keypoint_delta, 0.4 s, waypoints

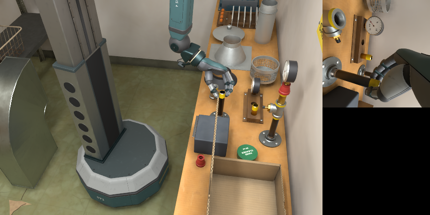R 176 737 820, 17 66 -73, 97 0 23, 19, tips 14 29 125, 21 64 126, 4 63 126. Base. Camera 862, -4 70 72, 100 5 0

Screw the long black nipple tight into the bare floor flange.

R500500500475500494525500505t501487499i500513499m500513499
